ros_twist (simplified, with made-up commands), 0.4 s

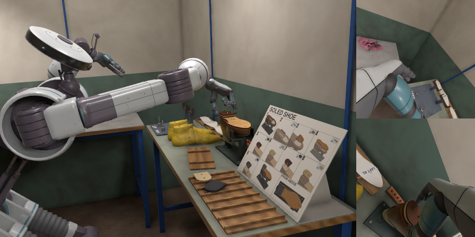R 853 202 191, 4 -49 -87, 100 8 0, 48, tips 21 11 153, 21 105 155, 9 55 90. L 359 664 395, 77 -28 -58, -11 -94 31, 119, tips 21 14 152, 30 -130 154, 6 -130 154. Base. Camera 383 -1265 531, 15 96 -23, 98 -17 -6

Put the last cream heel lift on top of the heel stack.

right_twist: {linear: {x: -0.006, y: -0.010, z: 0.033}, angular: {x: 0.00, y: 0.00, z: 0.09}}
right_gripper: {position: 0.048}
right_thumb: {thumb_x: 0.000, thumb_y: 0.000, thumb_z: 0.000}
right_index: {index_x: 0.000, index_y: 0.002, index_z: 0.000}
right_middle: {middle_x: 0.000, middle_y: -0.002, middle_z: 0.004}
left_twist: {linear: {x: 0.000, y: 0.000, z: 0.000}, angular: {x: 0.00, y: 0.00, z: 0.00}}
left_gripper: {position: 0.119}
left_thumb: {thumb_x: 0.000, thumb_y: 0.000, thumb_z: 0.000}
left_index: {index_x: 0.000, index_y: 0.000, index_z: 0.000}
left_middle: {middle_x: 0.000, middle_y: 0.000, middle_z: 0.000}
cmd_vel: {linear: {x: 0.000, y: 0.000}, angular: {z: 0.000}}
